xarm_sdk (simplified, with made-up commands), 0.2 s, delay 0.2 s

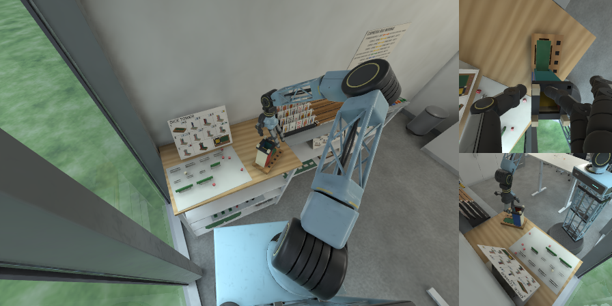R 771 -111 239, -2 -5 -100, -70 -71 5, 34, tips 0 -29 175, 30 108 169, 0 28 177, -30 110 168. Camera 14 196 1086, 60 -6 -80, -10 -100 0
arm.set_servo_cartesian([770.8, -111.0, 239.1, 177.2, -1.3, -44.6])
arm.set_gripper_position(189)
arm.move_thumb(0.0, -29.4, 175.0)
arm.move_index(30.3, 108.4, 169.1)
arm.move_middle(0.0, 27.8, 177.3)
arm.move_ring(-30.3, 109.6, 168.3)

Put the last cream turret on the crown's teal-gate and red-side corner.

arm.set_servo_cartesian([766.2, -88.5, 262.6, 177.2, -1.3, -46.3])
arm.set_gripper_position(222)
arm.move_thumb(0.0, -33.3, 175.4)
arm.move_index(30.3, 122.9, 158.5)
arm.move_middle(0.0, 31.0, 177.8)
arm.move_ring(-30.3, 124.0, 157.7)
